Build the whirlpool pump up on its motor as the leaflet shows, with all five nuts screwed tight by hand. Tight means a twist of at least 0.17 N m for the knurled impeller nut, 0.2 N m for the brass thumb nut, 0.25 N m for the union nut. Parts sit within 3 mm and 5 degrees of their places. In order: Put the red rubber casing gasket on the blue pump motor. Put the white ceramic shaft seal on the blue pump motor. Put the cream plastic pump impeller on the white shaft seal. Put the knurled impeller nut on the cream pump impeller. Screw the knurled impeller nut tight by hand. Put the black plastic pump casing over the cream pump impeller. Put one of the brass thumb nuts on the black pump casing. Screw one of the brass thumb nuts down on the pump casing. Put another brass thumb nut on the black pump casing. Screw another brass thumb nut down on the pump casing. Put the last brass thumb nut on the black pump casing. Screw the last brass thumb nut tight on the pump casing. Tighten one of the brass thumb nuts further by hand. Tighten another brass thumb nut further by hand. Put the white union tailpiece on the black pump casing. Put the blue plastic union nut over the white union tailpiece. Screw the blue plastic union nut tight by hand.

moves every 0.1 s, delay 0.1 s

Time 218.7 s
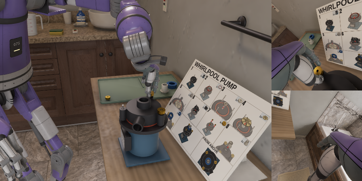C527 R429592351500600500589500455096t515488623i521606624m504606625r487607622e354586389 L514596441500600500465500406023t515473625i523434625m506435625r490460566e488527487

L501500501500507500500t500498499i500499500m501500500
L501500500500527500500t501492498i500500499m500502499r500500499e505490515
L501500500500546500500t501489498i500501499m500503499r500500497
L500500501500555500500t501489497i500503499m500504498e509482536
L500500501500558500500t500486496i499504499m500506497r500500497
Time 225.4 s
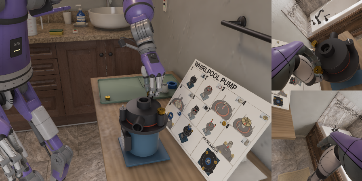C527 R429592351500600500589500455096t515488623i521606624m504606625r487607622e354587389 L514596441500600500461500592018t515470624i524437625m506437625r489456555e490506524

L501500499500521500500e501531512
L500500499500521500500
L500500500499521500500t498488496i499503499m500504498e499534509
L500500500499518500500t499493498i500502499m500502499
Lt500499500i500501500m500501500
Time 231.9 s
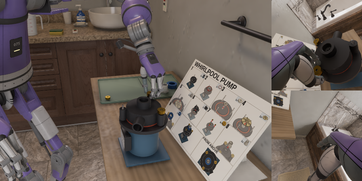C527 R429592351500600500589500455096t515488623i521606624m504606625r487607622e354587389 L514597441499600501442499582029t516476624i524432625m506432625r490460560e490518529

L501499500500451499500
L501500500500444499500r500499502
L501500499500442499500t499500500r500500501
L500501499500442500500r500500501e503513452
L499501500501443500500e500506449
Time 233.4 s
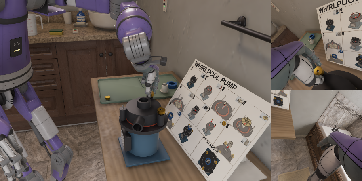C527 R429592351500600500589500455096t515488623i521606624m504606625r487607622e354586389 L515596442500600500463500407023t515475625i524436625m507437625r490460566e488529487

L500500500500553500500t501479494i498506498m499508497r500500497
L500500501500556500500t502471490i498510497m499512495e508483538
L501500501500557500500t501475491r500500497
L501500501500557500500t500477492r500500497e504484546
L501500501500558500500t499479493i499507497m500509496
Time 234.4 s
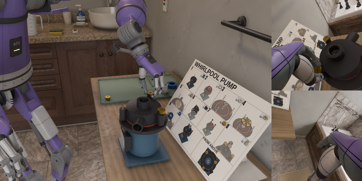C527 R429592351500600500589500455096t515488623i521606624m504606625r487607622e354586389 L514597441500600501427499568017t517470624i523437624m505438625r490459558e491516524

L500500500499529501500t498485495r500499499
L500500500499527501500r500499499e500479491
L501500500500525500500e500482490
L502500500500522499500t499484495m500509496r500499499e501503498
L502500499500522499500
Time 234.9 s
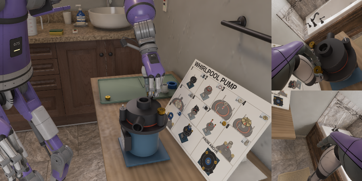C527 R429592351500600500589500455096t515488623i521606624m504606625r487607622e354586389 L514597441500600501469499595017t516470624i523437624m505437625r490458556e490507524

L501500500499522500500e500534513
L501499500500522500500t498482494m501508497
L501500500500520501500t498487496i500505499m500506498e499530505
L501500499500512500500t499496499i500502499m500502499
L501500500499502500500t500501500i500499500m499500500
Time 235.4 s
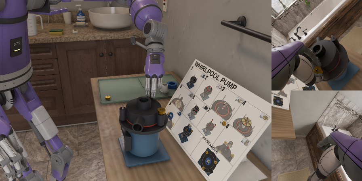C527 R429592351500600500589500455096t515488623i521606624m504606625r487607622e354586389 L514597441500600500504500600018t516470624i524437624m506437625r490457556e490520527

L501500499500489500500t500501500i499498500m500499500e500489501
L501500500500479500500t500501500i499498500m500498500
L500500500500474500500t500502500i500498500m500497500
L499500500500474500500i500498500e499481499
L498500500500473501500i500499500e499499503
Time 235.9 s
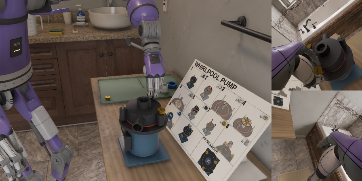C527 R429592351500600500589500455096t515488623i521606624m504606625r487607622e354587389 L514597441500600500477500597024t516473624i523434624m505435625r490457556e490515528

L499500500500470501500t500501500i500501500m500499500r500500501e498518510
L501501500500468500500t499501500i500499500m500498500r500502505e498529509
L502499500500466499500r500502506
L502500500500457499500m501499500r500501505
L501500499500448499500m501499500r500501505
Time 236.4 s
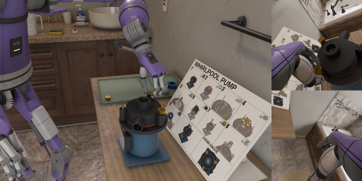C527 R429592351500600500589500455096t515488623i521606624m504606625r487607622e354586389 L514597441499600500429499571027t516475624i523433625m505432625r490459561e489522530

L500500499500443499500i501499501e506514463
L500500500500442500500r500501503
L500500500501443500500e503508450
L500500501501442500500r500500501e499507447
L500499500502443500500
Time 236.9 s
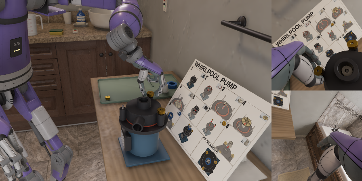C527 R429592351500600500589500455096t515488623i521606624m504606625r487607622e354586389 L515597441500600499402500479029t515475624i524432626m506431625r490460566e491529512

L499500500501441501500e493510451
L498502500501442501500e493498453
L499500500501447500500t500497500i500504500m500502501e493487457
L499499500501468500500t500495500i500506500m500504500
L500499500t500498500m500505500
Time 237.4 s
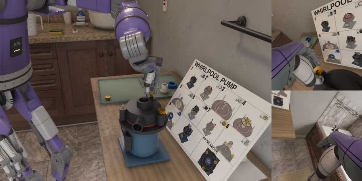C527 R429592351500600500589500455096t515488623i521606624m504606625r487607622e354587389 L515596442500600500461500408027t515474624i524434626m506432625r490460566e489529489

Li500501500m500501500
L500500500500505500500t501492498i499503499m500502499r500500499
L500500500500524500500t502483495i499507497m500506497r500500497e505490513
L501500500500544500500t502476492i498510496m499509496
L501500501500556500500i498511496r500500497
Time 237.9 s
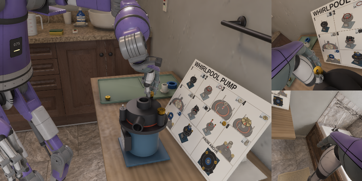C527 R429592351500600500589500455096t515488623i521606624m504606625r487607622e354586389 L514597441500600500446500416019t516471624i524438625m506437624r490460564e489527489

L501500501500558500500t501476492i498512497m500508497r500500497e508482541
L501500501500559500500
L501500501500558500500r500500497e503484547
L501500501500557500500t500479493i499510497m500506498r500499497
L501500500500558500500t500482494i499508497m500505498e497488546
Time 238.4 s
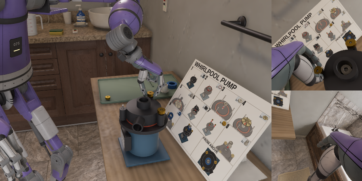C527 R429592351500600500589500455096t515488623i521606624m504606625r487607622e354586389 L514597441500600500400500501017t516471624i524438625m506438624r490460559e492519509

L501500500499559501500t499484495i498507497m500504498r500499498
L500500500499556501500t499486496i498506498m500503499r500499498e495486531
L500500501499544500500t499487496
L500500500499533500500r500499499
L500500500500527500500i499508497m500505498r500499499
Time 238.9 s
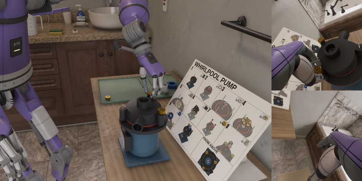C527 R429592351500600500589500455096t515488623i521606624m504606625r487607622e354586389 L514597441500600501439499579018t516470624i524437625m506437624r490458556e490513526

L500501500500526500500t499486496e500478486
L501500500500524500500i499509497m500506498r500499500e500483488
L502500500500521500500t500485496
L501500499499520500500t500483495m500507498
L501500500499520500500m500506498e500535516
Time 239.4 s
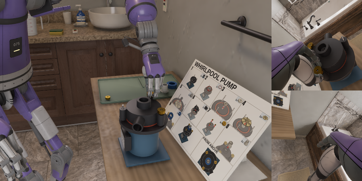C527 R429592351500600500589500455096t515488623i521606624m504606625r487607622e354587389 L514597441500600501476499597018t515471624i524438625m506438624r490457556e490507523

L501500500500520500500
L500500500500520500500t500484495i498507498m500505498e499532506
L500500500500514500500
Lt500485496m500504498
L500500500500502500500t500486496
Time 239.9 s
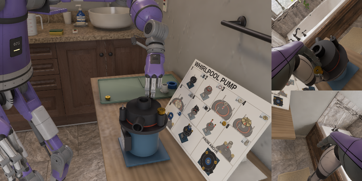C527 R429592351500600500589500455096t515488623i521606624m504606625r487607622e354586389 L514597441500600500505500600018t515470624i524438625m506437624r490457556e490521528

hold
hold
Lt499488497i499506498m500504499
L501500499500498500500t500495499i500503500m500502500
L501500499500489500500t500501500i500499500m500499500e501489499
L501500500500480500500t500501500
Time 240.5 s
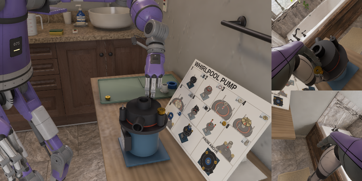C527 R429592351500600500589500455096t515488623i521606624m504606625r487607622e354586389 L514597441500600500504500600019t516472624i524437625m506437625r490457556e490521528

L501500500500475500500t500501500i499498500m500498500
L500500500500475500500t500501500i500498500m500497500e500477495
L498500500500474501500t500502500i500497500e499491501
L498500500500472501500i500498500e499512508
L500500500500470500500i500498500m500499500r500501503e499526509
